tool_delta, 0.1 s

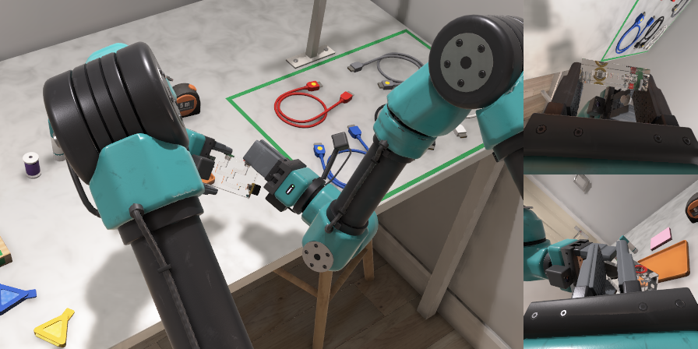R 70 820 866, -78 -24 58, 36 59 72, 17. L -3 852 857, 61 64 47, 28 -73 62, 60. Camera 990, 7 71 70, 100 -9 0

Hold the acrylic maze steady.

R497500505500500500483 L505498485501501525490
